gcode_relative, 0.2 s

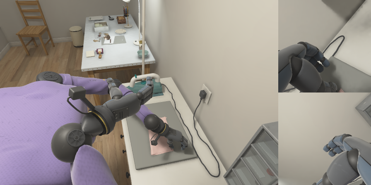R 382 -45 1377, 20 98 -5, 98 -20 -7, 83, tips 17 -11 104, 26 92 107, 7 92 107. L 614 22 881, 22 -8 -97, -92 33 -23, 34, tips 17 -15 106, 26 -65 107, 7 -65 107. Camera 339 -396 1652, 14 74 -66, 98 -20 -1

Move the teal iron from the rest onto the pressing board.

T2 G91 G1 X0.1 Y1.0 Z6.3 A0.0 B0.0 C0.0 S34.5
